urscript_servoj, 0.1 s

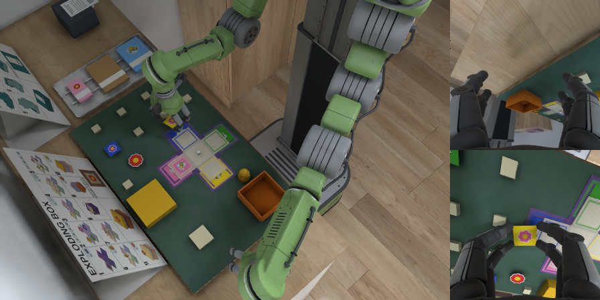R joints -6 -14 35 93 59 -148 -42, 426 -162 922, 0 -1 -100, -31 95 -1, 37, tips 18 -26 146, 18 27 147, -18 26 147, -18 -27 147. L joints 22 23 47 21 130 148 -125, 510 331 953, -29 -29 -91, 71 -71 0, 124, tips 18 70 147, 18 -70 147, -18 -70 147, -18 70 147. Torso joints 812. Base. Camera 727 509 2085, -27 -37 -89, -77 64 -3
servoj([-0.1058, -0.2515, 0.6026, 1.6161, 1.0375, -2.5757, -0.7391]) # right
rq_move(181) # right
set_thumb([0.018, -0.026, 0.146]) # right
set_index([0.018, 0.027, 0.147]) # right
set_middle([-0.018, 0.026, 0.147]) # right
set_ring([-0.018, -0.027, 0.147]) # right
servoj([0.3917, 0.3988, 0.8117, 0.3694, 2.2694, 2.5771, -2.1851]) # left
rq_move(4) # left
set_thumb([0.018, 0.070, 0.147]) # left
set_index([0.018, -0.070, 0.147]) # left
set_middle([-0.018, -0.070, 0.147]) # left
set_ring([-0.018, 0.070, 0.147]) # left
set_torso([0.812])
set_base([0.000, 0.000, 0.0000])

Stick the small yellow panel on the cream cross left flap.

servoj([-0.2479, -0.2060, 0.5747, 1.5994, 1.0566, -2.5866, -0.9344]) # right
rq_move(211) # right
set_thumb([0.018, -0.023, 0.145]) # right
set_index([0.018, 0.023, 0.146]) # right
set_middle([-0.018, 0.023, 0.146]) # right
set_ring([-0.018, -0.023, 0.146]) # right
set_ring([-0.018, 0.069, 0.147]) # left
set_base([0.000, 0.000, -0.0002])
